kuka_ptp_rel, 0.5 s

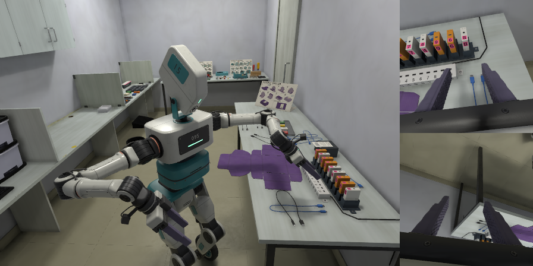R joints 134 91 -121 114 -67 72 148, 427 -330 222, 33 47 -82, -82 57 0, 70. L joints 91 48 -88 103 -134 95 91, 602 343 201, 54 45 -71, 64 -77 0, 62. Torso joints 323. Base. Camera 914 -693 860, -66 63 -40, 70 71 -6

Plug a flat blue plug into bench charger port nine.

R: PTP_REL {A1 -0.05, A2 0.11, A3 -0.06, A4 0.06, A5 -0.07, A6 -0.08, A7 -0.08}
L: PTP_REL {A1 -8.77, A2 -1.71, A3 -4.40, A4 -5.77, A5 -7.64, A6 -9.01, A7 4.96}
SET_torso({t1 0.9})
